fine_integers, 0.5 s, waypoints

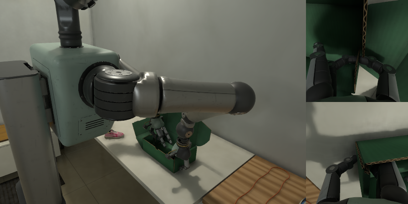R 471 -111 22, 8 11 -99, -1 99 11, 7, tips 0 -6 141, 23 18 145, 0 19 145, -23 19 145. L 533 129 34, 5 -15 -99, 0 99 -15, 0, tips 0 12 128, 23 -87 141, 0 -4 130, -23 -89 140. Base. Camera -161 -653 702, 59 71 -38, 78 -63 2
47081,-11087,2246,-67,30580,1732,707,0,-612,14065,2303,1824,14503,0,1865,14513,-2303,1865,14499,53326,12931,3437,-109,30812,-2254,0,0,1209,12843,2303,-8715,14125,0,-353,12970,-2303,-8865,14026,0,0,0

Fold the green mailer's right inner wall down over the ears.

47159,-10744,2072,-52,30434,1899,0,0,583,13540,2303,1025,14105,0,1161,14256,-2303,859,14140,53263,12850,3183,-11,30787,-2291,68,0,1312,12848,2303,-8692,14103,0,-457,12998,-2303,-8972,13970,-3,11,1
